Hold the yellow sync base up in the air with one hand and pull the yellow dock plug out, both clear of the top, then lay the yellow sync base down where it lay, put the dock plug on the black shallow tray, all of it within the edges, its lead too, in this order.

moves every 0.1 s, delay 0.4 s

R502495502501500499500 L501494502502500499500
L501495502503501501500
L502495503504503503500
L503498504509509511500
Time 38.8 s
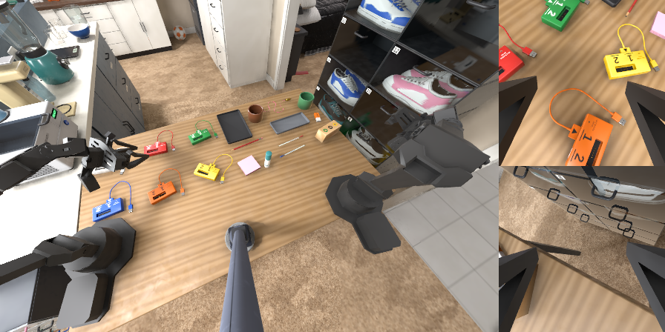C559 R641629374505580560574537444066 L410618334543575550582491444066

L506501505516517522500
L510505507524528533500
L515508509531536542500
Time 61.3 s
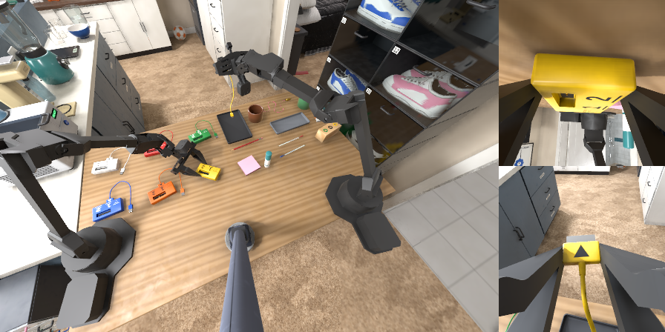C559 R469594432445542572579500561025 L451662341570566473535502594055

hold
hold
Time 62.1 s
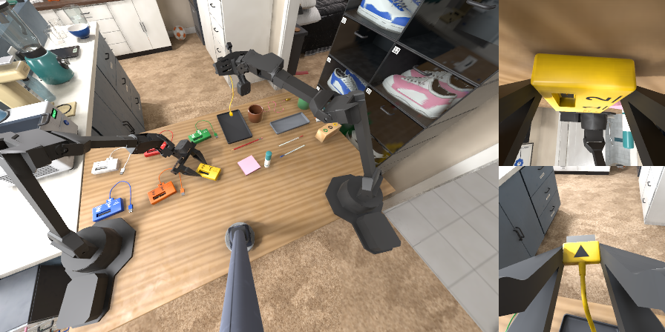C559 R469594432445542572579500561025 L451662341570566473534502594055

R499487503 L498499503504499507511
R494493505 L498499503503500506500
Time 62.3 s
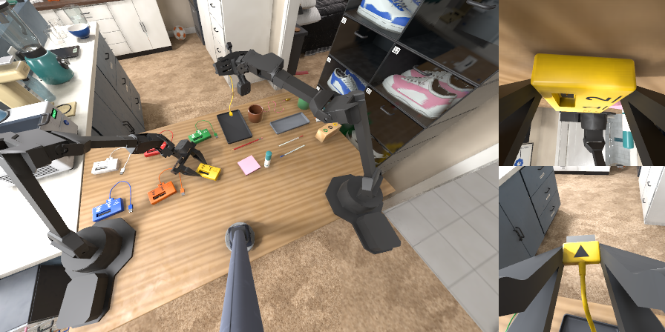C559 R469594432445542572579500561025 L451662341570566473534502594055

R490499506
R489503506502501503500
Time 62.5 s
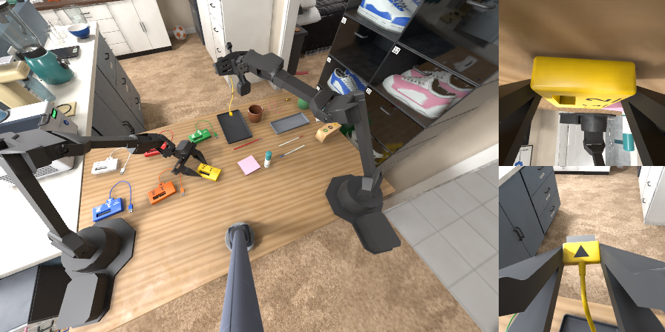C559 R469594432445542572579500561025 L451663341569567473534502594055

R491506503501502502500
R499510497500504501500 L501495503
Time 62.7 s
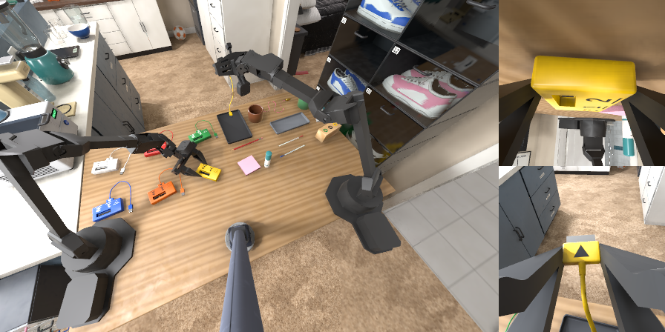C559 R468595433445542572579500561025 L450663342566571475534502594060

R508516490498506500500 L501492503
R519527483495508498500 L500484503
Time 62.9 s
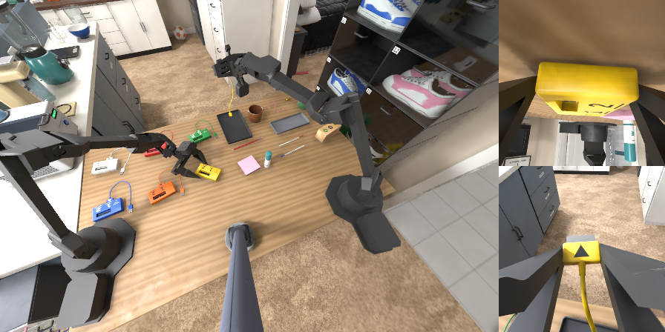C559 R467597434445542572579499561025 L450664341565572474534503594066

R529525478494510497500 L499473503
R535523476493512497500 L495455505
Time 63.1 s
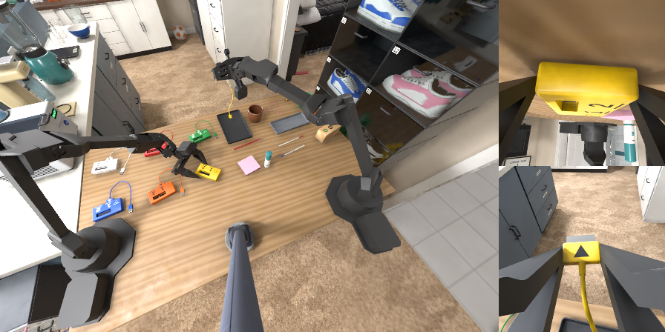C559 R466601435446542573581500559025 L450664341565572474534503594066

R536526476492512497500 L492439508
R532531477490511496500 L486430512
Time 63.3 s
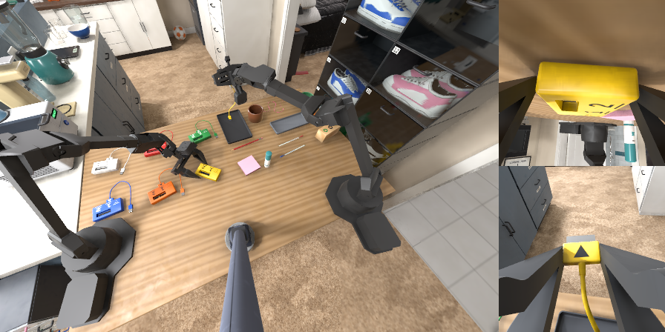C559 R468610434451547573583500556025 L450664341565572474534503594066

R526532480489510496500 L480429515
R518526485490507497500 L477437515
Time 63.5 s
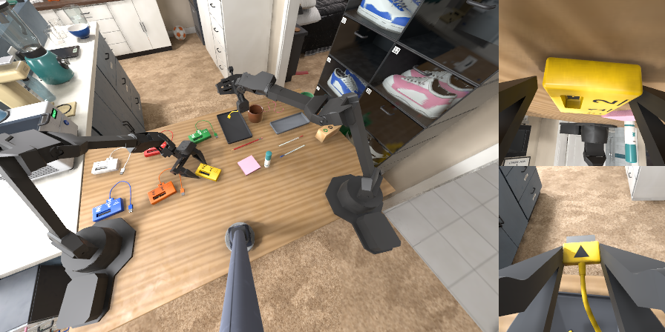C559 R472618431457552574586501550025 L449662341563573473534505594066

R510518490491504498500 L477447514
R504511494493502499500 L482460512
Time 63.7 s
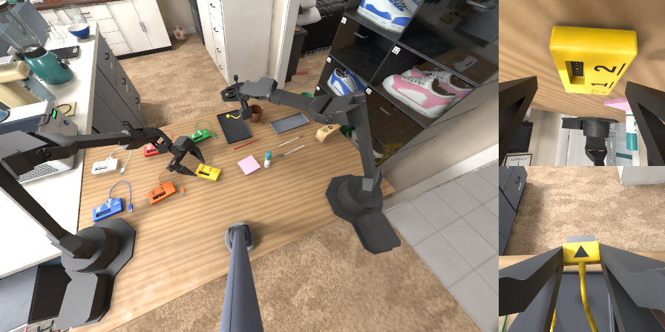C559 R478627428464558573590501544025 L448654341563572473534505594066

R501506498 L488469510
R500500501
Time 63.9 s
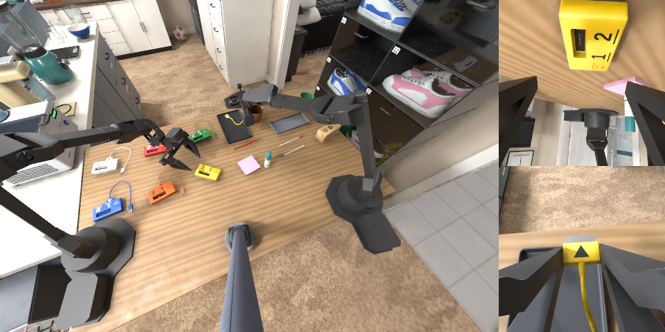C559 R483635425471565570592500539025 L445645342564572473534505594066

L498482507
R499490504501500502500
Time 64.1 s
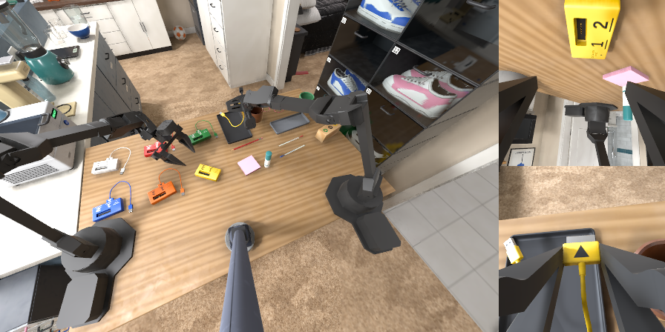C559 R484639423473569567593500537025 L441639344564572473534505594066

hold
hold
